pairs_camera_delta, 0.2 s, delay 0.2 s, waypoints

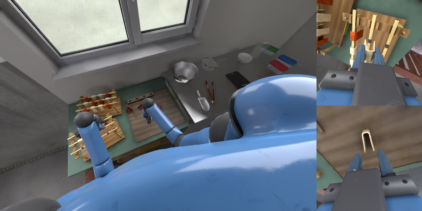R -66 100 866, 0 50 87, 97 -21 12, 43. L -376 135 702, -15 31 94, 54 82 -18, 23. Base. Camera 877, 0 -51 -86

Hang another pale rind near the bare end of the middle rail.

R: position x=-1 y=+1 z=+1 | L: position x=-1 y=+1 z=+7 grip=-2 | base forward=+0 left=+0 turn_left=+0.0
